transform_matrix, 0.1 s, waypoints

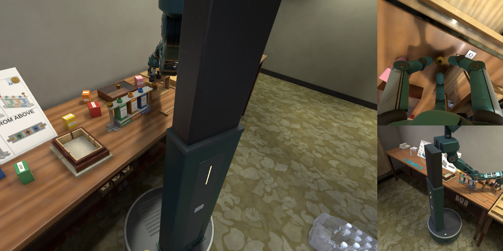R 618 -208 51, -1 1 -100, -96 -28 1, 40, tips 0 -28 153, 25 14 153, -24 14 152. Base. Camera -463 367 634, 61 -51 -61, -57 -82 12
matrix: 0.283 -0.959 -0.008 0.618 -0.959 -0.283 0.006 -0.208 -0.008 0.006 -1.000 0.051; gripper: 0.040; thumb: 0.000 -0.028 0.153; index: 0.025 0.014 0.153; middle: -0.024 0.014 0.152
base: 0.000 0.000 0.000

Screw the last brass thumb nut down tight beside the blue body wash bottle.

matrix: 0.283 -0.959 -0.007 0.618 -0.959 -0.283 0.006 -0.208 -0.008 0.005 -1.000 0.048; gripper: 0.039; thumb: 0.000 -0.027 0.152; middle: -0.024 0.014 0.151
